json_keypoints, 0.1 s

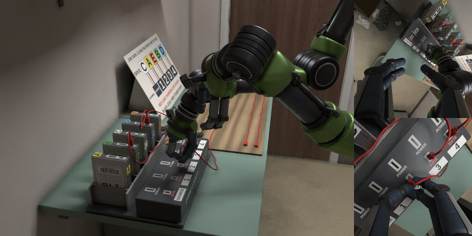R 564 54 105, 5 -25 -97, -67 -73 15, 0, tips 0 -7 143, 12 7 147, -12 -7 142. L 466 223 324, 27 -27 -93, 52 -77 37, 31, tips 0 25 146, 12 -24 147, -12 -24 147. Base. Camera 315 998 690, 24 -87 -43, -96 -26 -2
{"right": {"points": [557.9, 84.0, 221.2, 570.4, 61.7, 103.5, 556.9, 47.2, 106.6], "thumb": [0.0, -6.5, 142.6], "index": [11.5, 7.3, 146.6], "middle": [-11.5, -6.6, 141.8]}, "left": {"points": [434.2, 255.0, 435.1, 479.7, 203.2, 333.6, 453.0, 242.5, 314.5], "thumb": [0.0, 24.6, 145.5], "index": [11.5, -23.6, 146.6], "middle": [-11.5, -23.9, 146.8]}, "base": [0.0, 0.0, 0.000]}

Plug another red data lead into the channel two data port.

{"right": {"points": [557.4, 76.1, 216.6, 570.3, 59.8, 98.0, 557.0, 45.0, 100.2], "thumb": [0.0, 25.1, 118.9], "index": [11.5, -25.0, 126.5], "middle": [-11.5, -25.2, 128.2]}, "left": {"points": [434.1, 254.7, 435.2, 479.7, 202.9, 333.7, 452.9, 242.4, 314.5], "thumb": [0.0, 24.9, 145.6], "index": [11.5, -23.6, 147.0], "middle": [-11.5, -24.2, 146.8]}}
